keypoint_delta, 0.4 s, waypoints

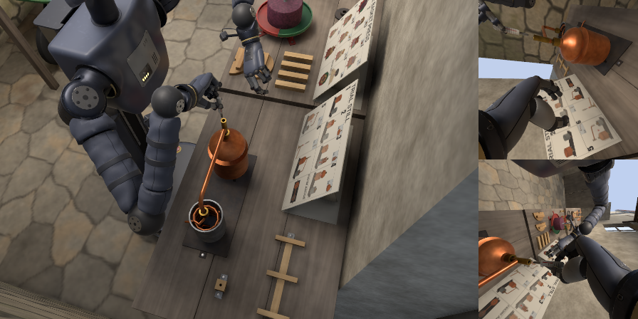R -103 801 619, 61 79 9, -14 0 99, 1, tips 15 37 124, 15 61 125, 7 45 62, -11 42 56, -22 42 51. L 35 932 790, 56 81 -18, 31 0 95, 45, tips 15 -17 125, 24 -77 125, 6 -76 126, -10 -41 66, -21 -39 59. Base. Camera 1217, -5 88 48, 100 6 0

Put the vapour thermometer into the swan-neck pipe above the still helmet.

R501504499500500505501500496t500509497i501492497m500500500r500500500l500500500 L500500500t500501500i500500500l500500500 B500500500
